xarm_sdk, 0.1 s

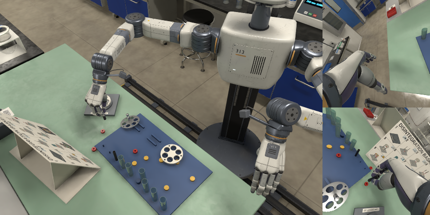R 482 -553 148, 1 0 -100, 100 -1 1, 2, tips 15 38 124, 24 55 125, 6 56 125, -10 41 59, -21 38 54. L 608 112 229, 0 0 -100, -100 0 0, 96, tips 15 12 123, 21 -106 124, 4 -106 125, -13 -107 122, -28 -104 102. Base. Camera 1084 14 1008, -61 -28 -74, -37 93 -6
right.set_servo_cartesian([481.6, -552.7, 148.2, 179.7, 0.1, 89.6])
right.set_gripper_position(22)
right.move_thumb(14.5, 38.1, 124.2)
right.move_index(24.2, 55.2, 125.4)
right.move_middle(6.4, 55.9, 125.1)
right.move_ring(-9.5, 41.3, 58.6)
right.move_little(-20.6, 38.4, 54.1)
left.set_servo_cartesian([608.1, 112.0, 229.5, 180.0, -0.1, -90.0])
left.set_gripper_position(850)
left.move_thumb(15.1, 12.0, 123.1)
left.move_index(21.1, -105.7, 124.2)
left.move_middle(4.0, -106.2, 125.3)
left.move_ring(-12.5, -106.9, 121.5)
left.move_little(-28.1, -104.4, 102.2)
base.move(0.0, 0.0, 0.0)

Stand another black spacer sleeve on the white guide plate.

right.set_servo_cartesian([423.6, -587.7, 171.4, 179.9, -0.1, 89.7])
right.set_gripper_position(0)
right.move_thumb(15.6, 46.7, 121.3)
right.move_index(22.9, 50.4, 123.6)
right.move_middle(6.1, 52.2, 123.5)
right.move_ring(-9.7, 41.5, 58.2)
right.move_little(-20.1, 38.4, 54.3)
left.set_servo_cartesian([608.3, 112.0, 229.9, 180.0, 0.0, -89.9])
